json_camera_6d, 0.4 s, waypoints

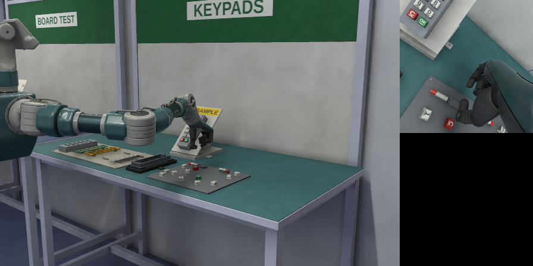R -3 64 1715, 0 98 20, 64 -15 75, 13, tips 17 27 107, 17 67 108, 6 44 74, -10 40 66, -22 39 60. Base. Camera 1300, 0 -98 -20
{"arm": {"position": [-0.003, 0.064, 1.715], "rotation": [-0.765, -0.125, 0.632, 0.644, -0.153, 0.750], "gripper": 0.013, "thumb": [0.017, 0.027, 0.107], "index": [0.017, 0.067, 0.108], "middle": [0.006, 0.044, 0.074], "ring": [-0.010, 0.040, 0.066], "little": [-0.022, 0.039, 0.060]}, "base": [0.000, 0.000, 0.000]}

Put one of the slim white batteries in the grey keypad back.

{"arm": {"position": [-0.017, 0.078, 1.729], "rotation": [-0.773, -0.125, 0.622, 0.635, -0.152, 0.758], "gripper": 0.011, "thumb": [0.018, 0.029, 0.106], "index": [0.017, 0.065, 0.108], "middle": [0.006, 0.044, 0.074], "ring": [-0.010, 0.040, 0.067], "little": [-0.021, 0.039, 0.060]}, "base": [0.000, 0.000, 0.000]}
